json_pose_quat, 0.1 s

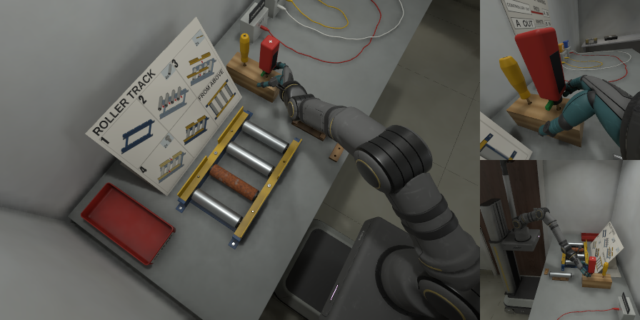R 630 -334 106, 82 0 -57, -1 -100 0, 75, tips 13 -3 104, 17 85 105, 4 83 105. Base. Camera 402 176 813, 19 -30 -94, -84 -54 0
{"arm": {"position": [0.630, -0.334, 0.106], "rotation": [0.001, 0.886, -0.002, 0.463], "gripper": 0.075, "thumb": [0.013, -0.003, 0.104], "index": [0.017, 0.085, 0.105], "middle": [0.004, 0.083, 0.105]}, "base": [0.000, 0.000, 0.000]}

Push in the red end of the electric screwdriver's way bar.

{"arm": {"position": [0.632, -0.345, 0.116], "rotation": [0.005, 0.888, -0.015, 0.460], "gripper": 0.066, "thumb": [0.013, 0.002, 0.104], "index": [0.017, 0.082, 0.106], "middle": [0.004, 0.078, 0.105]}}
